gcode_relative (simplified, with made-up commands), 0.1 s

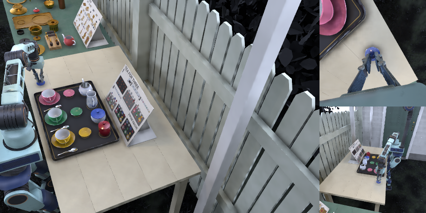R 203 680 40, 2 7 -100, -93 37 1, 15. Base. Camera 133 -1064 1443, 36 61 -70, 90 -43 9

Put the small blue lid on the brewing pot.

G91 G1 X1.0 Y-1.0 Z6.0 A0.0 B0.0 C0.0 S8.1
